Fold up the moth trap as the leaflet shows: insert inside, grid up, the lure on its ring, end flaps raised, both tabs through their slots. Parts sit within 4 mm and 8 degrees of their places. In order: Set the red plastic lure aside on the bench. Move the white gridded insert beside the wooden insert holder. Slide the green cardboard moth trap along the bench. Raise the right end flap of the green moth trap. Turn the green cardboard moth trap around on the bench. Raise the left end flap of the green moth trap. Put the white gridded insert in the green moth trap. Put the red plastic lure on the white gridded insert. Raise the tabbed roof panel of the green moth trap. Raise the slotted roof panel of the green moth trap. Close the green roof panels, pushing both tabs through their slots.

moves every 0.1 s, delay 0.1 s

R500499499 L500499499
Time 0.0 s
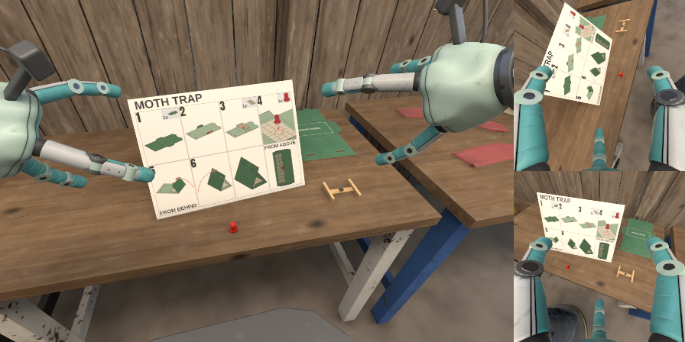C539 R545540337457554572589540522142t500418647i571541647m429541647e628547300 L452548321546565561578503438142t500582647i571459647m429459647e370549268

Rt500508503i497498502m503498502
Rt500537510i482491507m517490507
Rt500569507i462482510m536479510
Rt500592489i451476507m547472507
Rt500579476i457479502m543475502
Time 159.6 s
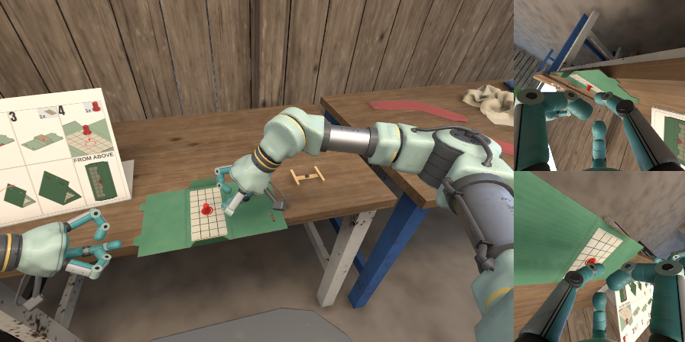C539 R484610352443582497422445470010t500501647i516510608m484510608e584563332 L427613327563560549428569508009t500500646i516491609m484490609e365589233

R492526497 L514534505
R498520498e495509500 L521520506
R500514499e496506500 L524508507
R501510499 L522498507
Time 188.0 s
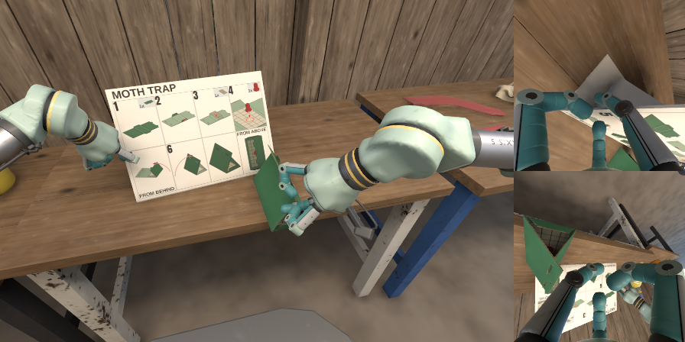C540 R517590331443579523419450471009t500500647i516510608m484510608e620550310 L413600386501584554484446583010t500499647i516491609m484490609e386562288

L530498510
L524498508
L516498504t500501501
hold
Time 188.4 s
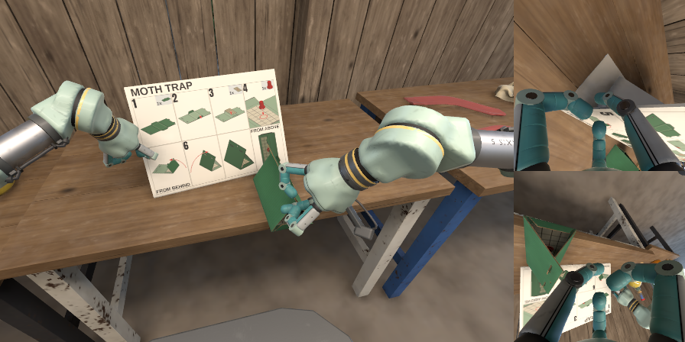C540 R517590331443579523419449471009t500500647i516510608m484510608e620550309 L423600389501584554484446583009t500500646i516491609m484490609e392561293

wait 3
Lt500499500
hold
L499498499
hold
hold
L499498498
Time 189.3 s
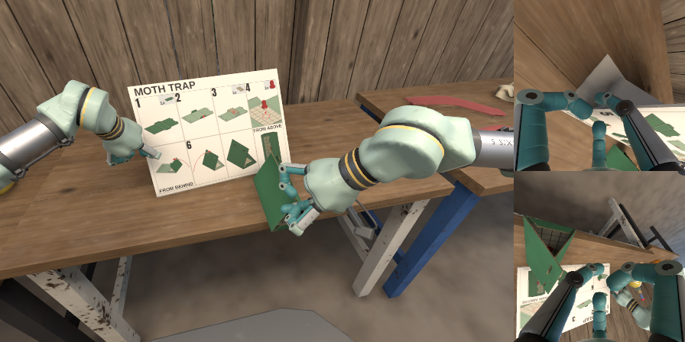C540 R517590331443579523419449471009t500500647i516510608m484510608e620550309 L424600390501584554484446583009t500500647i516491609m484490609e394561294

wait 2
L499499499
L504499500
L513499502
L524499505
L532499507
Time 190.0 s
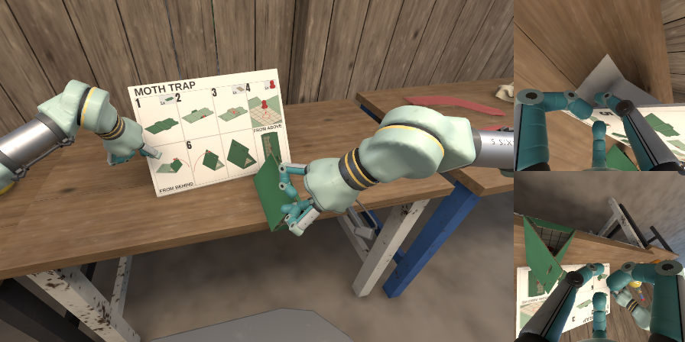C540 R517590331443579523419449471009t500500647i516510608m484510608e620550309 L425600390501584554484446583009t500500647i516491609m484490609e394561295

L536499508
L537499508
L536498508
L536498507
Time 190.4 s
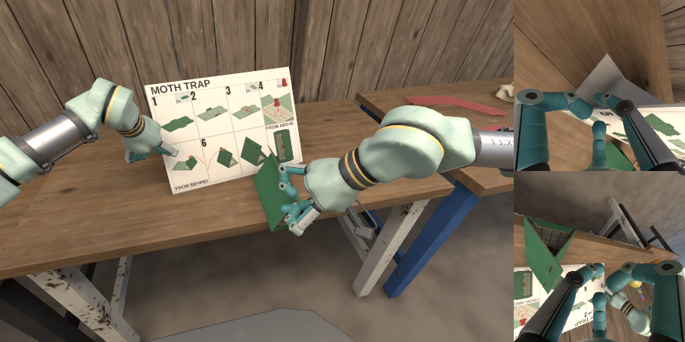C540 R517590331443579523419449471009t500500647i516510608m484510608e620550309 L436600393501584554484446583009t500500647i516491609m484490609e401561299

L536499507
L536499507
L533499507
L529498506
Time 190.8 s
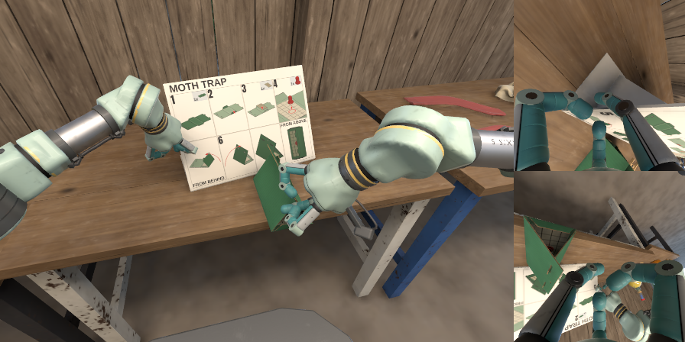C540 R517590331443579523419449471009t500500647i516510608m484510608e620550309 L448600396501584554484446583009t500500647i516491609m484490609e410560304

L521499504t500501500
hold
hold
hold
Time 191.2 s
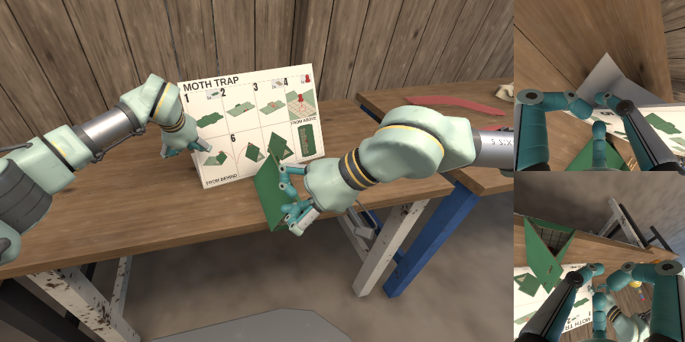C540 R517590331443579523419449471009t500500647i516510608m484510608e619550309 L455600398501584554484446583009t500500647i516491609m484490609e416559307

hold
R508495495 L490498494
R518491492 L480496487
R527488488 L477489473t500499500
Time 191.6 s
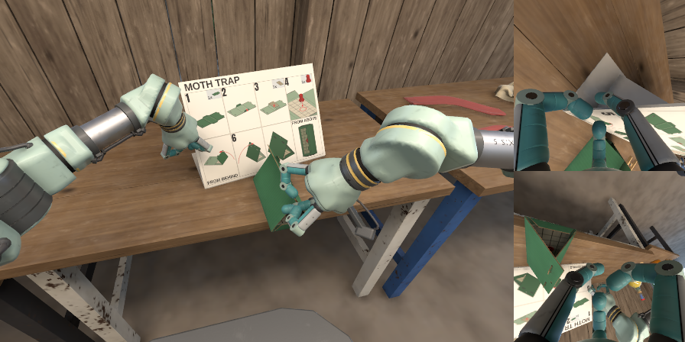C540 R518590331443579523419449471009t500500647i516510608m484510608e620550309 L454600397501584554484446583009t500501647i516491609m484490609e416559307

R531486486 L481482459
R533485485 L485475447
R534485486 L486473440
R534486486 L485475437
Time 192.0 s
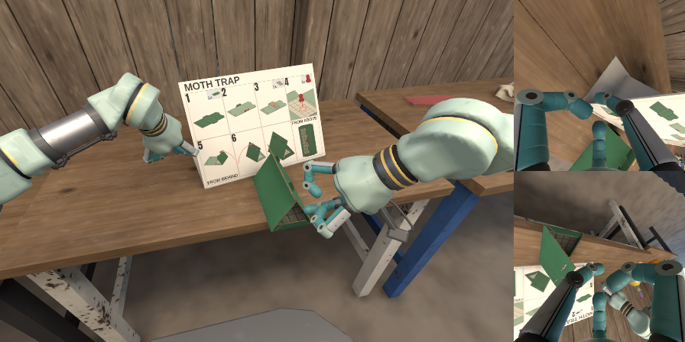C540 R527586327443579523419449471009t500500647i516510608m484510608e628549299 L449596387501584555484446582009t500500647i516491609m484490609e404557301

R533486486 L482477435
R529487488 L480478435
R524489489 L478479435
R515492493 L478479436
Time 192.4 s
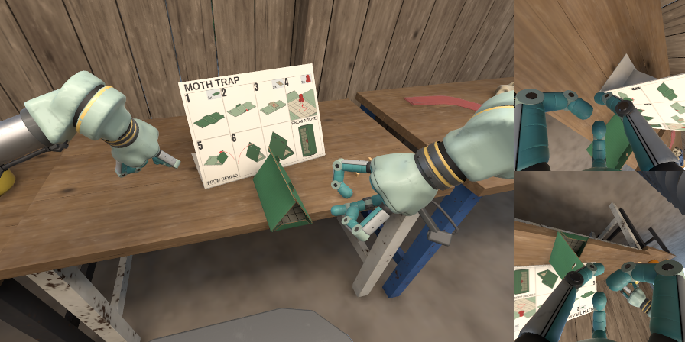C539 R539582323443579523419449471009t500500647i516510608m484510608e636550286 L443587364501583555484446582009t500500647i516491609m484490609e389553291

L479481438
L482483448
L486487460
R500499499 L492491475
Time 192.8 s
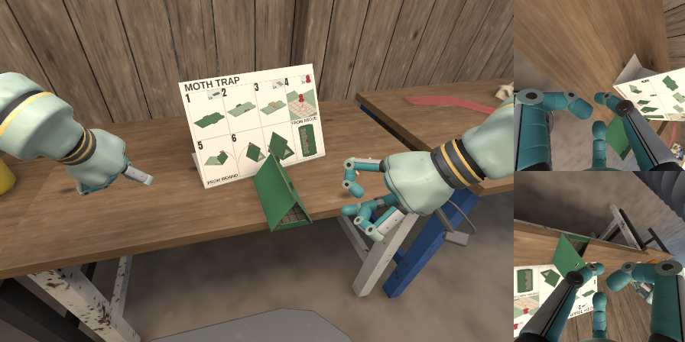C539 R542580322443579523419449471009t500500647i516510608m484510608e638550282 L437582345501583555484446582009t500500647i516491609m484490609e378549280

hold
hold
hold
hold
Lt500505502i501499504m499500504
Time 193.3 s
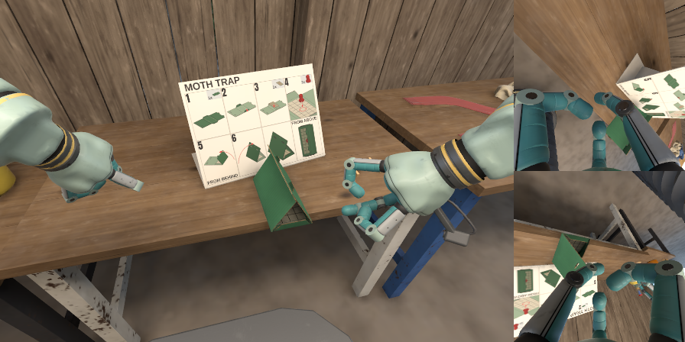C539 R542581322443579523419449471009t500500647i516510608m484510608e638550282 L435580341501584555484446583009t500500647i516491609m484490609e375547276

Lt500524507i508495521m491495521
Lt500549508i529483537m471483537
Lt500566501i543475534m456475534
Lt500558494i546473517m454474517
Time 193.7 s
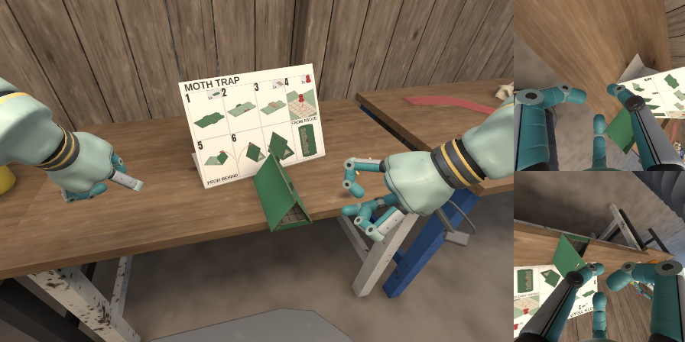C539 R542581322443579523419449471009t500500647i516510608m484510608e638550282 L435580341501584554484446583055t500533655i532482638m468482638e375547276

Lt500537492
Lt500517494m486492498
Li505497499m495497499
hold
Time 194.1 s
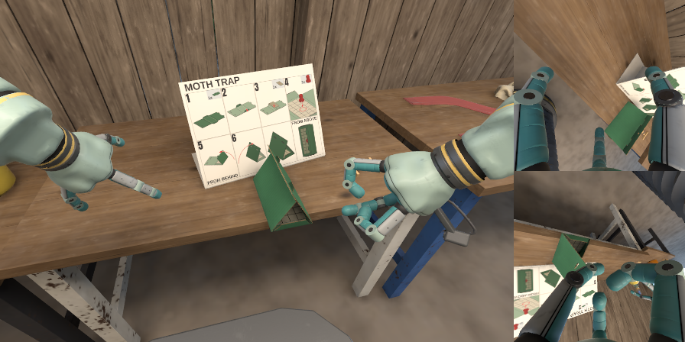C539 R542581322443579523419449471009t500500647i516510608m484510608e638550282 L435580341501584554484446583142t500581647i570460647m430460647e375547276

Rt500496501i501500504m499500504
Rt500482506i508505521m492505521
Rt500451508i529517537m471517537
Rt500432501i543525534m457525534
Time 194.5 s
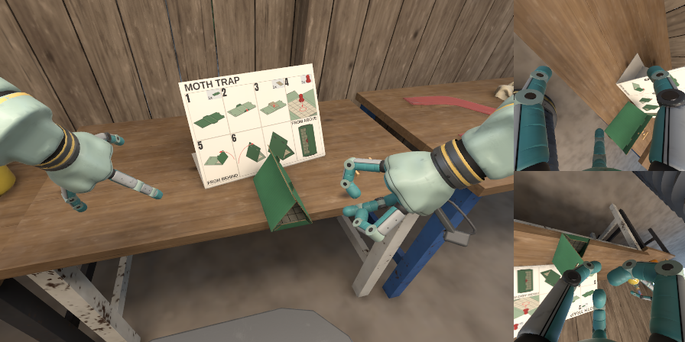C539 R542581322443579523419449471022t500489651i520512621m480511621e638550282 L435580341501584554484446583142t500582646i571459647m429459647e375547276

Rt500438494i546526518m454526518
Ri530517503m470517503
hold
Rt500495498i505503499
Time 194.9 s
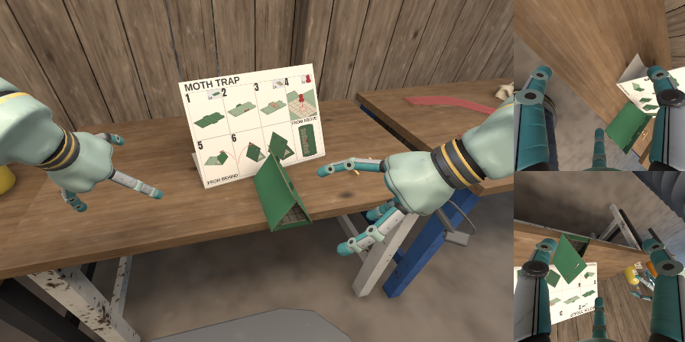C539 R542581322443579523419449471142t500421648i568539648m432539648e638550282 L435580341501584554484446583142t500582646i571459647m429459647e375547276

Rm498501499
Rt500499499
Rt500499499
hold
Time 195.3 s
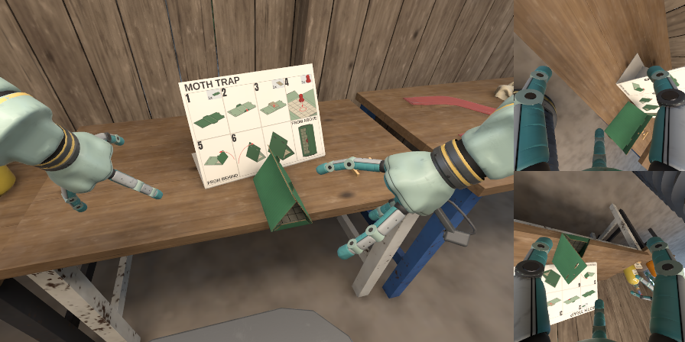C539 R542581322443579523419449471142t500418647i571541647m429541647e638550282 L435580341501584554484446583142t500582646i571459647m429459647e375547276

hold
hold
hold
hold
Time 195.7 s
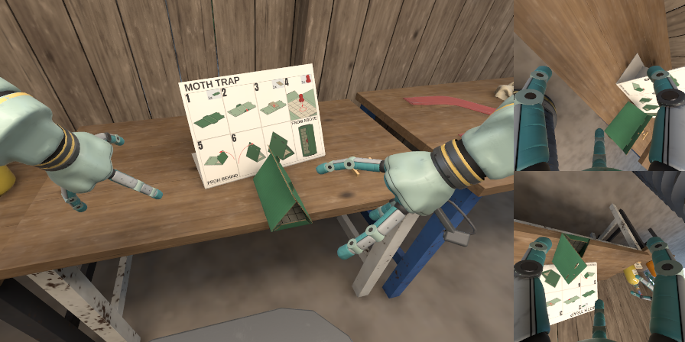C539 R542581322443579523419449471142t500418646i571541647m429541646e638550282 L435580341501584554484446583142t500582646i571459647m429459647e375547276

hold
hold
hold
hold
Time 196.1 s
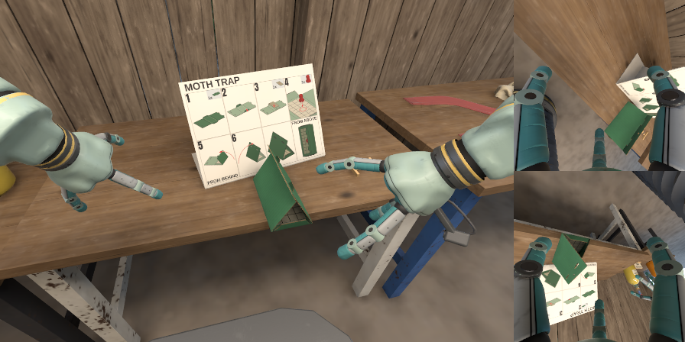C539 R542581322443579523419449471142t500418646i571541647m429541646e638550282 L435580341501584554484446583142t500582646i571459647m429459647e375547276

done
